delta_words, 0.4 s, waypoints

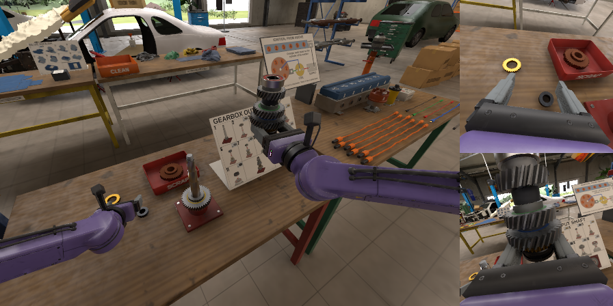R 96 262 453, -36 -3 93, 93 0 36, 57. L -354 538 411, -25 53 81, 95 0 30, 83. Base. Camera 618, 0 62 79, 100 0 0

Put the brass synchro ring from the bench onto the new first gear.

R left 1 up 6 near 2 tipaway 0 close 14 L left 79 down 16 away 6 tipaway 0 B500500500
